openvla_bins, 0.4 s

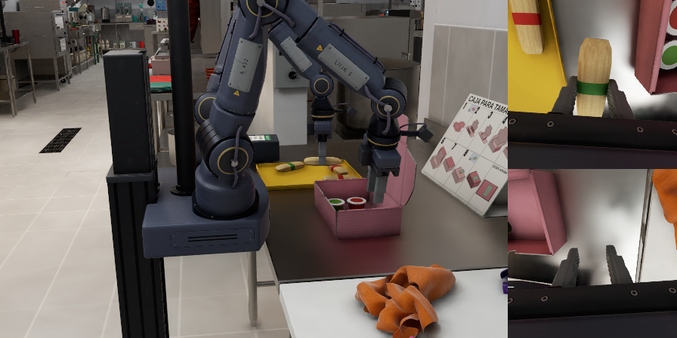R 265 50 1232, -1 85 52, 12 52 -85, 35. L 203 -28 1684, 2 97 24, -6 24 -97, 37. Base. Camera 1366, -2 -96 -28

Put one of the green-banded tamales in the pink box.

128 128 128 128 128 128 82 156 147 48 122 116 124 80 128 128 128
